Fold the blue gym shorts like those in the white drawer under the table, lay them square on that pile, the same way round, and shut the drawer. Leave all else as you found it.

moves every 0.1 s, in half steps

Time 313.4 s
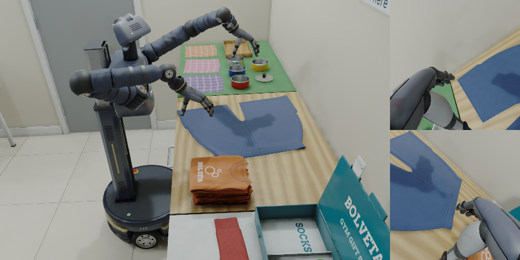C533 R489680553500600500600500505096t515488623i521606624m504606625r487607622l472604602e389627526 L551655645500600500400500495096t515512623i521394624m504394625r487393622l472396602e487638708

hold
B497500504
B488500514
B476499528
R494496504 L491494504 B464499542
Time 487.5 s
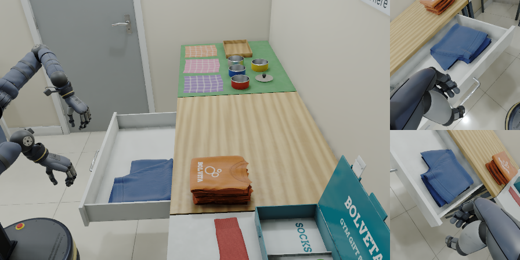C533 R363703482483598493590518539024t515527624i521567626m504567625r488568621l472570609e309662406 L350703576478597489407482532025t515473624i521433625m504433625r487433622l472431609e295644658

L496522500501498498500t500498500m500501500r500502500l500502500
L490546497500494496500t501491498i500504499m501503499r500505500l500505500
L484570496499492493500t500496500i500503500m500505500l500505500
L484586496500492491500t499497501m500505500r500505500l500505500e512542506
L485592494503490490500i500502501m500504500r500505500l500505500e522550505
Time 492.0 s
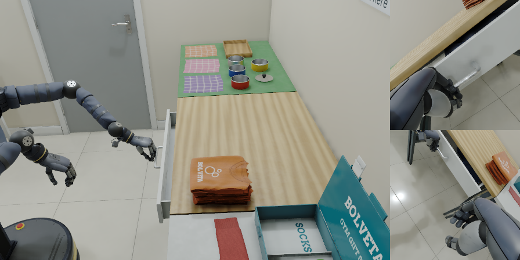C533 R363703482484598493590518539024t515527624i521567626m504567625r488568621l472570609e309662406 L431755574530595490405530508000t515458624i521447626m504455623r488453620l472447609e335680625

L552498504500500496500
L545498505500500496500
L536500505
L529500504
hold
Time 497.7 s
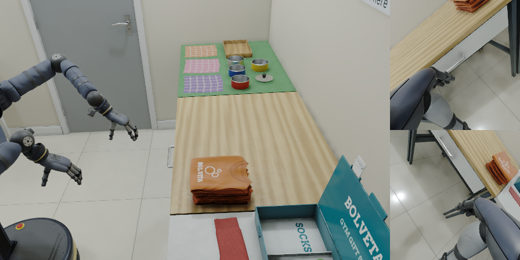C533 R363703482483598493590518539096t515488623i521606624m504606625r487607622l472605602e309662406 L399724577501599490401503513096t515513623i521396625m504394625r487393622l473398603e321652642

hold
hold
hold
hold
hold
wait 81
done
